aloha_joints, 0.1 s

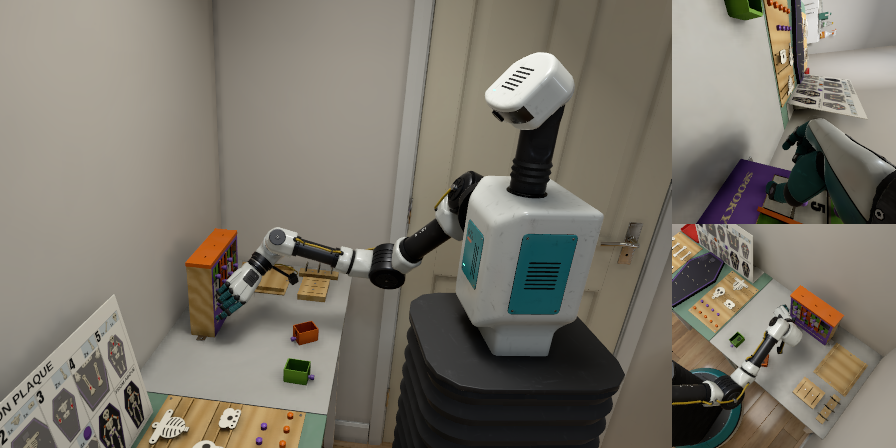R joints 25 29 79 68 -66 -110, 597 -340 93, 70 -6 -71, 9 100 0, 35, tips 16 12 124, 15 80 125, 7 43 74, -10 40 66, -21 39 60. Torso joints 395. Base. Camera 391 795 831, -7 -92 -39, -100 5 5
[0.429, 0.503, 1.381, 1.192, -1.155, -1.917, 0.36, 0.016, 0.012, 0.124, 0.015, 0.080, 0.125, 0.007, 0.043, 0.074, -0.010, 0.040, 0.066, -0.021, 0.039, 0.060, 0.395, 0.000, 0.000, 0.000]

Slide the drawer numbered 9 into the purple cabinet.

[0.433, 0.503, 1.377, 1.198, -1.157, -1.923, 0.33, 0.013, 0.015, 0.124, 0.015, 0.080, 0.125, 0.007, 0.043, 0.074, -0.010, 0.040, 0.066, -0.021, 0.039, 0.059, 0.395, 0.000, 0.000, 0.000]
